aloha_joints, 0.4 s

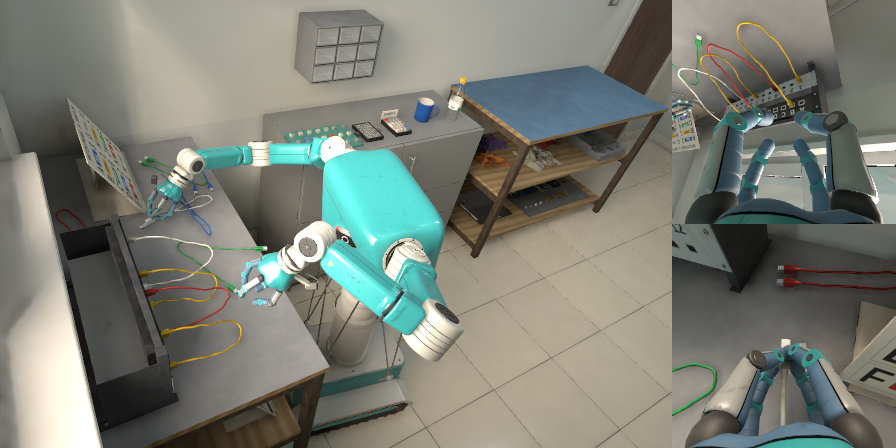R joints 51 51 -28 84 65 -58 133, 668 -292 67, 64 36 -68, -6 -85 -51, 6, tips 0 -3 123, 6 0 124, 0 16 122, -14 0 122. L joints 116 93 -76 115 105 -74 -13, 477 298 325, 54 -21 -82, -31 86 -42, 36, tips 0 25 123, 25 0 123, 0 -25 123, -25 0 123. Torso joints 293. Base. Camera 644 985 1164, -34 -68 -66, -93 33 14
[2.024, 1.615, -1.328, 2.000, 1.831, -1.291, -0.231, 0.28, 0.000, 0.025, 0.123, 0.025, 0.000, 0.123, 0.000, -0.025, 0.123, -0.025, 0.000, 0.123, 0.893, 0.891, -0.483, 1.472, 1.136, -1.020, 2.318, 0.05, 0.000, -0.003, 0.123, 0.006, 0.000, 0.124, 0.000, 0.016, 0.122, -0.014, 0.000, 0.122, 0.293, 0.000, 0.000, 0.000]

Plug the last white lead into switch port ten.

[2.024, 1.616, -1.328, 2.000, 1.831, -1.291, -0.232, 0.28, 0.000, 0.025, 0.123, 0.024, 0.000, 0.123, 0.000, -0.025, 0.123, -0.025, 0.000, 0.123, 1.019, 0.833, -0.502, 1.379, 1.125, -1.075, 2.325, 0.00, 0.000, 0.017, 0.109, -0.025, 0.000, 0.100, 0.000, -0.012, 0.104, 0.012, 0.000, 0.105, 0.293, 0.000, 0.000, 0.000]
